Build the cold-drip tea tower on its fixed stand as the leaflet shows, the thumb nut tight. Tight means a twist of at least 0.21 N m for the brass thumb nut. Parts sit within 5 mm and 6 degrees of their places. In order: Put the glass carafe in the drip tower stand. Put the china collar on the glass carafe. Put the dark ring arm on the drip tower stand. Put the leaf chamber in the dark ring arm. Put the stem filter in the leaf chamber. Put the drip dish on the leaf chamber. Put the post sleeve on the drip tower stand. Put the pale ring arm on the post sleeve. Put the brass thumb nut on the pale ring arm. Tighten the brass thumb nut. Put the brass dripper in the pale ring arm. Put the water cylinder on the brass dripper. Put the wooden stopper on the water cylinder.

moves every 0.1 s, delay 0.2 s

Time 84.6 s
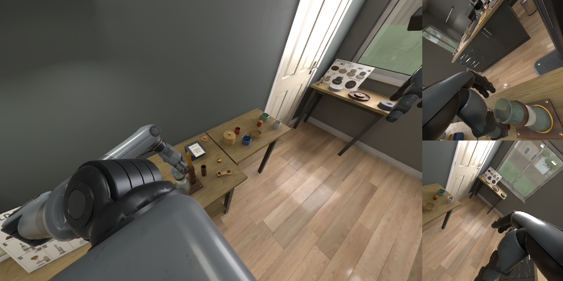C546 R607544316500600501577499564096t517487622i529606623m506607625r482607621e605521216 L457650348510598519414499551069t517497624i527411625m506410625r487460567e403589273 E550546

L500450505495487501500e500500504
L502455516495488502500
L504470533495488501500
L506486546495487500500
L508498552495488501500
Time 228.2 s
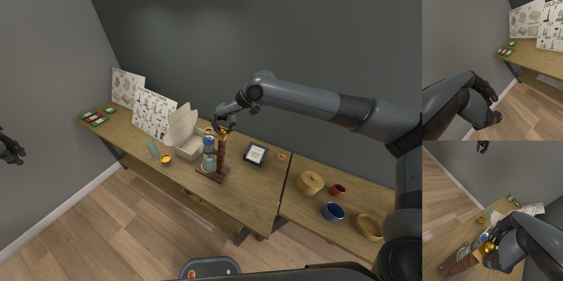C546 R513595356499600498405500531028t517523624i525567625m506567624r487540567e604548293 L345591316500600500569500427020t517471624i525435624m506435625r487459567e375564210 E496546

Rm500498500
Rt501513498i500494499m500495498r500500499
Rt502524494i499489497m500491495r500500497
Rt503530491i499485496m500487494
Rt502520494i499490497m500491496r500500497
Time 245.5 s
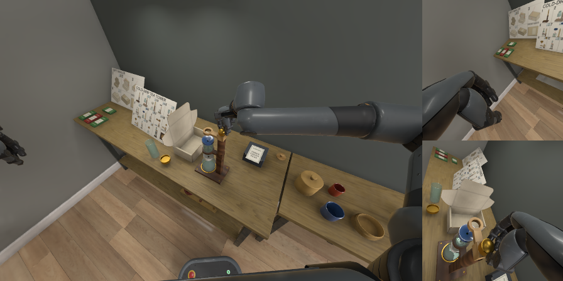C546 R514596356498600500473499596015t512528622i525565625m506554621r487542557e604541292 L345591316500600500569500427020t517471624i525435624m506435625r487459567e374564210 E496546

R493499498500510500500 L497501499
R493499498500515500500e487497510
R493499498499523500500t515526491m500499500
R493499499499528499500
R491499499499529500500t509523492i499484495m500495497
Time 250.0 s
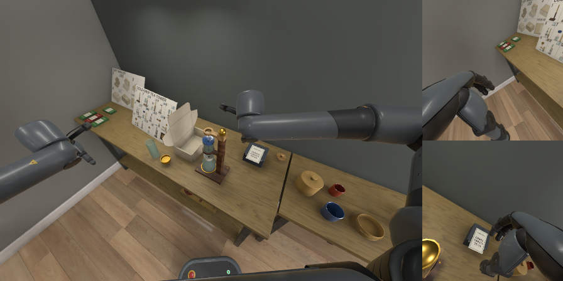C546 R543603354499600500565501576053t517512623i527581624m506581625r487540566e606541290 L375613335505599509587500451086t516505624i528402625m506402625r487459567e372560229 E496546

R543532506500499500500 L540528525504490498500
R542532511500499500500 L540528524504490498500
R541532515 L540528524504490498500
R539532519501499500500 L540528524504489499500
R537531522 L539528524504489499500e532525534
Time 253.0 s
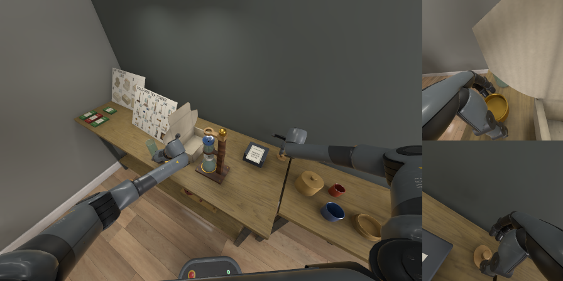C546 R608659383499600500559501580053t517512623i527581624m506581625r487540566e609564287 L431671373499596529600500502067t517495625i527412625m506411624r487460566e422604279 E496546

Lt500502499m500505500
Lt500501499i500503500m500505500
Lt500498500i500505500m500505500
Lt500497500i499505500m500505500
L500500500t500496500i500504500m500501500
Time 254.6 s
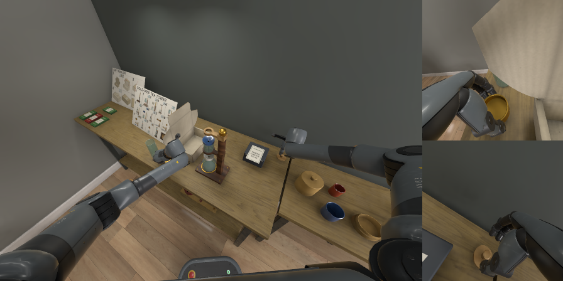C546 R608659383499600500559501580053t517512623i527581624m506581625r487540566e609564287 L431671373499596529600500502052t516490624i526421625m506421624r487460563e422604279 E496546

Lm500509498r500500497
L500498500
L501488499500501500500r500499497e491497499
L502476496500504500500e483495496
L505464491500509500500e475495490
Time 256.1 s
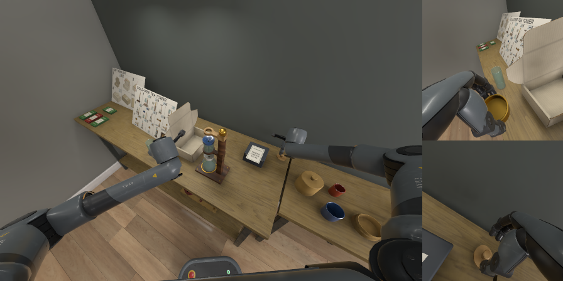C546 R608659383499600500559501580053t517512623i527581624m506581625r487540566e609564287 L450629348515595526586500450052t516490624i526422625m506421624r486457556e397597265 E496546

L533462485500517500500e503493514
L536462499500517500500e510492523
L536463511500517500500e515490529
L535465520500517500500e517487531
L534467526500517500500
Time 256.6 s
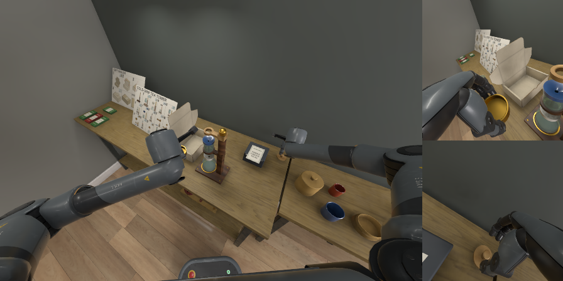C546 R608658383499600500559501580053t517512623i527581624m506581625r487540566e609564287 L468609341522595520566500425052t516490624i526422625m506421624r486457556e397593270 E496546

L533468528500517500500
L532468529500517499500
L531471528500516499500
L529477526501515499500
L526489523501513499500t503481498
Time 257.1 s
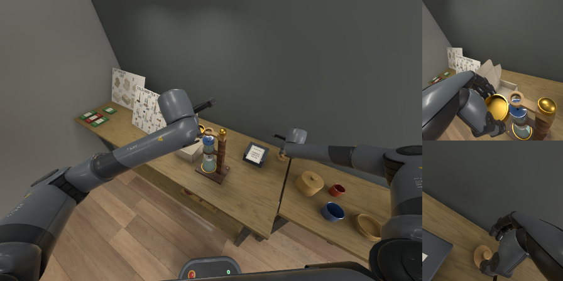C546 R608659383499600500559501580053t517512623i527581624m506581625r487540566e609564287 L487592355528595511539499408052t516490624i526422625m506421624r486457556e408585287 E496546

L521500520501510499500
L513509513501506500500
L505513505500503500500
L500510501
hold
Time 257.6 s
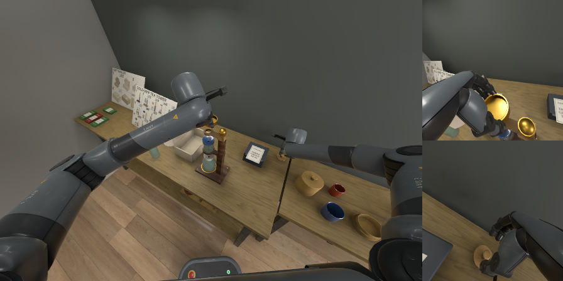C546 R608659383499600500559501580053t517512623i527581624m506581625r487540566e609564286 L498590365529595505520499402052t517490624i526421625m506422624r486457556e417580294 E496546

hold
hold
L498504501500500501500e497497500
L495509502499500503500
L494509501
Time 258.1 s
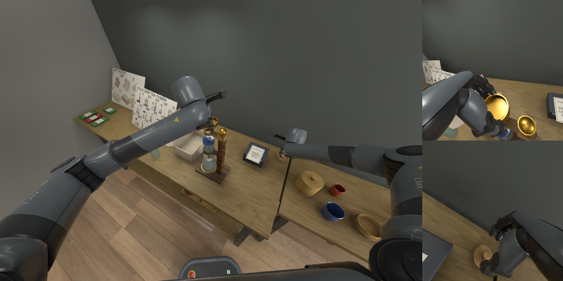C546 R608659383499600500559501580053t517512623i527581624m506581625r487540566e609564287 L498592365529595505520499402052t517490624i526421625m506422624r486457556e416581294 E496546

L496507500
hold
hold
hold
hold
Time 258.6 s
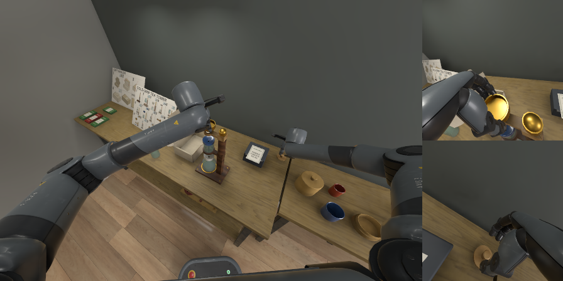C546 R608659383499600500559501580053t517512623i527581624m506581625r487540566e609564287 L496596365527596504520499402052t517490624i526421625m506422624r486457556e415581293 E496546

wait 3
L500500499499500500500
L500502499
L500504500
L500505500
L500504499
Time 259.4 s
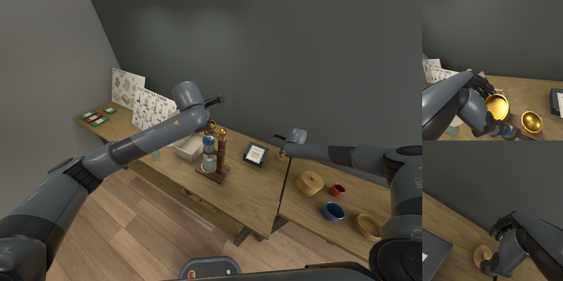C546 R608659383499600500559501580053t517512623i527581624m506581625r487540566e609564287 L496597365527596503520498402052t517490624i526421625m506422624r486457556e415581293 E496546

L500504499
L500504500
L500504500
L500504499
L500504499
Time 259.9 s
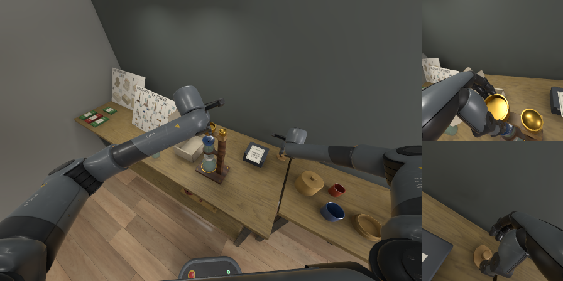C546 R608659383499600500559501580053t517512623i527581624m506581625r487540566e609564287 L496600365527596503520498402052t517490624i526422625m506422624r486457556e415582292 E496546

L500504500
L500503500
L500502500
L500502499
hold
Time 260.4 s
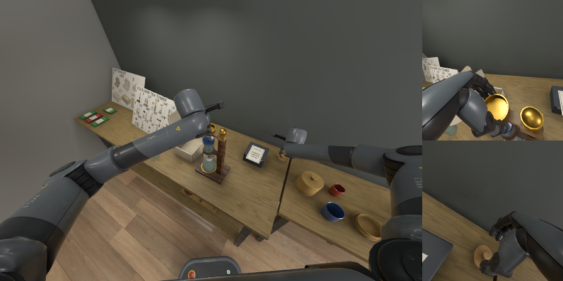C546 R608659383499600500559501580053t517512623i527581624m506581625r487540566e609564287 L496602365527596504520498402052t517490624i526422625m506422624r486457556e415583292 E496546

L500499500
Lt501480498i499511499
hold
hold
L500500500
hold
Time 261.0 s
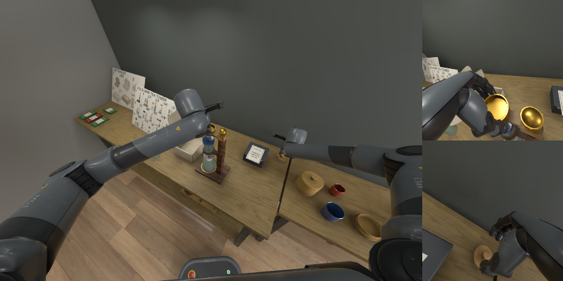C546 R608659383499600500559501580053t517512623i527581624m506581625r487540566e609564287 L496602365527596503520498402052t517490624i526421625m506422624r486457556e415583292 E496546

Lt501488499i500507499m500505499
Lt500498500i500501500m500501500
Lt500501500i500499500m500499500
Lt500501500i500498500m500498500
Lt500501500i500498500m500498500
Lt500502500i500497500m500497500
Lt500507500i501491500m500491500r500501503
Lt500509500i501489500m500489500r500501505
Lt500505500r500501505
L500500499r500501505
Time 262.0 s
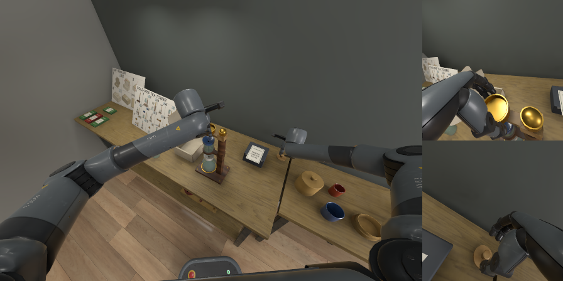C546 R608659383499600500559501580053t517512623i527581624m506581625r487540566e609564287 L496602365527596503520498402065t516496624i527414625m506414625r486457558e415583292 E496546

Lt501499500r500501505
Lr500501504
Lr500501503
Lt500499500r500501502
hold
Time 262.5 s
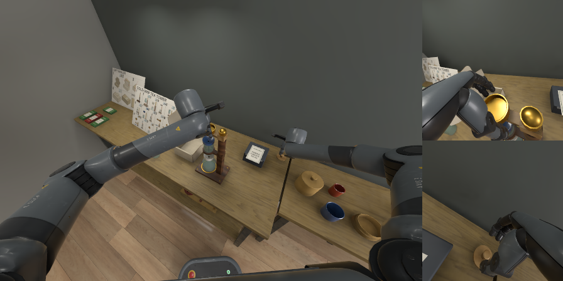C546 R608659383499600500559501580053t517512623i527581624m506581625r487540566e609564287 L496602365527596503520498402075t517499624i528408625m506408624r487459565e415584292 E496546

hold
hold
L499500500
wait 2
L500487500500500501500t500502500i500498500m500498500
L496477499m500497500
L480481497500501502500t500502500
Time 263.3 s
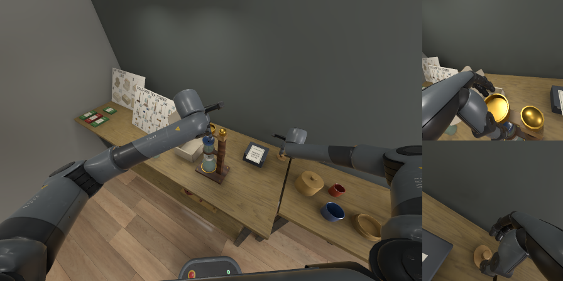C546 R608659383499600500559501580053t517512623i527581624m506581625r487540566e609564287 L496601365527596503520498402074t517499624i528408625m506408624r487460567e415584292 E496546

L462492495499502503500m500499500
L452504495499502504500
L449514495500502504500e465500474
L449518495500502504500
L450519496499502504500
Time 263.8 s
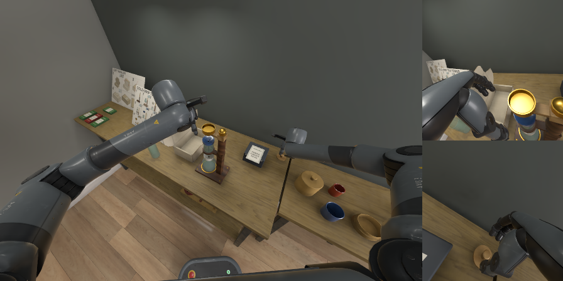C546 R608659383499600500559501580053t517512623i527581624m506581625r487540566e609564287 L479597363522598502517498402079t517501624i528406625m506405624r487460567e406581288 E496546

L451520500499502505500
L451520504499502505500
L451520511500502504500
L453520517500502504500
L456520523500502504500e494493495
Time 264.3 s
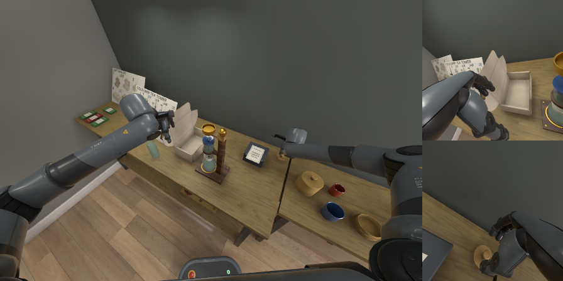C546 R608659383499600500559501580053t517512623i527581624m506581625r487540566e609564287 L451607364514599501513499401079t517501624i528406625m506405624r487460567e390580272 E496546

L458520528500502505500
L459520530500502505500
L461521530500502504500
L465522528501502504500
L470525524501502504500
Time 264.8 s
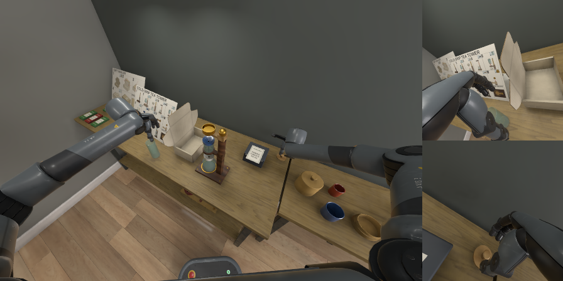C546 R608659383499600500559501580053t517512623i527581624m506581625r487540566e609564287 L426619377506600499509499400079t517501624i528406625m506405624r487460567e387578270 E496546

L478526518501501503500
L485526513501501503500
L492523507
L497518503
L499510501
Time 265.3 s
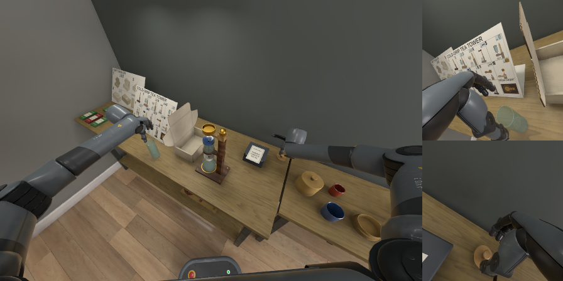C546 R608659383499600500559501580053t517512623i527581624m506581625r487540566e609564287 L412633388500600499505499400079t517501624i528406625m506405624r487460567e393581275 E496546

L500503500
hold
hold
L498510498t500498500i500502500m500503500
L496521496t500495500i500504500m500505500
L497524497m500505500
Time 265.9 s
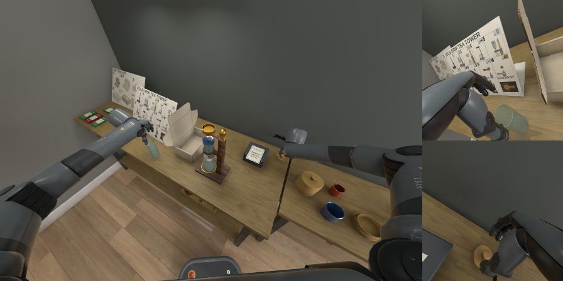C546 R608659383499600500559501580053t517512623i527581624m506581625r487540566e609564287 L412637388500600500506500400079t517501624i528406625m506405624r487460567e394583276 E496546

L498521499t500499500i500499500m500501500
L500517500t500494500i500503500m500503500r500500499
L501513500t500499500i500502500m500501500r500500501
L500507500t500495500i500502500m500503500r500500499
Lt500501500i500501500m500500501r500500501
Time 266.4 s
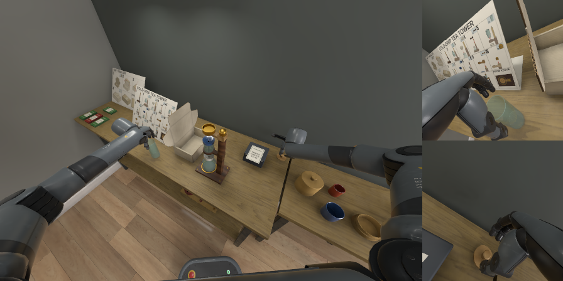C546 R608659383499600500559501580053t517512623i527581624m506581625r487540566e609564287 L411648387500600500506500400071t517497624i528409625m506410624r487460567e396587275 E496546

Lm500499500
Lm500499500
Lt500498500i500502500m500503500
Lt500496500i500504500m500505500
Lm500505500
Lt500496500i500504500m500505500
